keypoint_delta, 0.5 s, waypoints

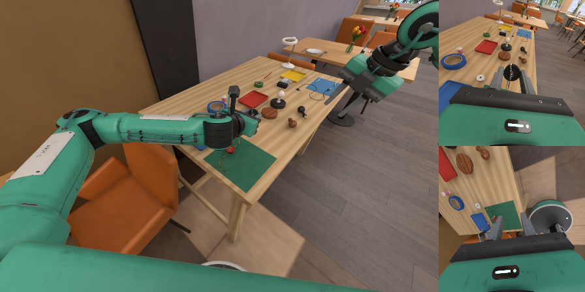R 332 262 398, -17 96 22, 59 28 -75, 39. L 113 338 461, 56 32 77, 81 0 -59, 36. Camera 549, 0 73 68, 100 0 0

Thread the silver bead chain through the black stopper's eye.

R499500500501500500501500500 L496468529445560512441560486
